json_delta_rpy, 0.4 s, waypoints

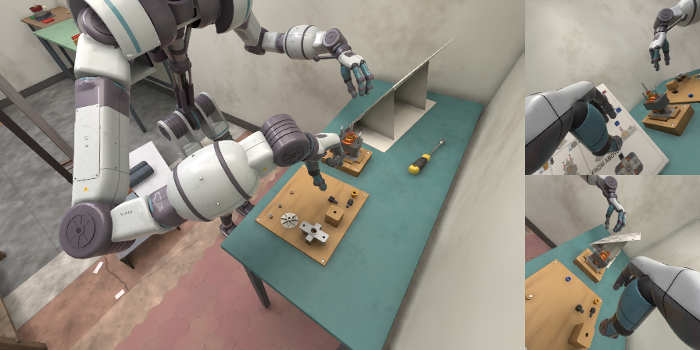R 616 -42 980, 32 10 -94, -1 99 11, 49, tips 21 10 153, 21 105 155, 8 54 93. L 498 394 958, 53 -31 -79, -67 41 -62, 40, tips 21 -28 153, 30 -89 155, 6 -89 154. Base. Camera 802 -479 1524, -48 45 -76, 78 62 -12

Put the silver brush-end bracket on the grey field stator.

{"right": {"position": {"x": 25.0, "y": -120.3, "z": -75.1}, "rotation": {"roll": -1.2, "pitch": 20.7, "yaw": 1.3}, "grip": 0.43, "thumb": {"thumb_x": -0.1, "thumb_y": -0.4, "thumb_z": 0.0}, "index": {"index_x": 0.1, "index_y": 2.2, "index_z": 0.0}, "middle": {"middle_x": 0.0, "middle_y": -0.2, "middle_z": 0.1}}, "left": {"position": {"x": 0.2, "y": -0.1, "z": -0.2}, "rotation": {"roll": 0.1, "pitch": 0.0, "yaw": 0.0}, "thumb": {"thumb_x": 0.1, "thumb_y": 0.4, "thumb_z": 0.1}, "index": {"index_x": 0.0, "index_y": 0.1, "index_z": -0.4}, "middle": {"middle_x": -0.5, "middle_y": 0.1, "middle_z": 0.1}}}
